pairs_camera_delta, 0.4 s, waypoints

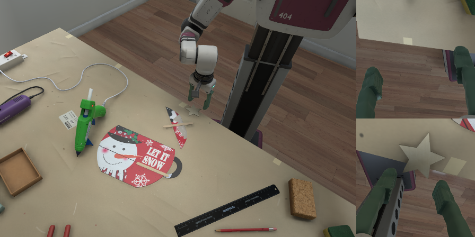R 80 -68 923, -6 62 78, -80 -50 33, 53. L 618 238 566, -6 62 79, -97 -23 10, 100. Camera 710, 6 -62 -79

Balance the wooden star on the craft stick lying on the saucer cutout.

R: position x=-2 y=+14 z=+17 rotation rx=+0.1 ry=+0.3 rz=+0.3 | L: position x=+0 y=+0 z=+0
